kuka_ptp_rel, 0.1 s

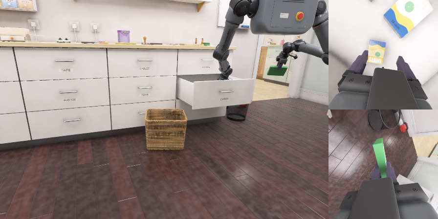R joints -15 32 10 123 -53 -67 -6, 436 -377 656, 56 -19 -81, 77 -26 59, 19. L joints 29 6 -49 52 -13 -68 103, 535 120 420, 23 25 -94, 73 -68 0, 84. Torso joints 218. Base. Camera -1237 864 836, 94 -13 -31, -13 -99 2

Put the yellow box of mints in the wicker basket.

R: PTP_REL {A1 0.10, A2 -0.13, A3 0.08, A4 0.03, A5 -0.28, A6 -0.08, A7 0.11}
R: GRIP(0.5)
L: PTP_REL {A1 0.07, A2 0.01, A3 0.73, A4 -0.67, A5 -1.61, A6 0.68, A7 0.69}
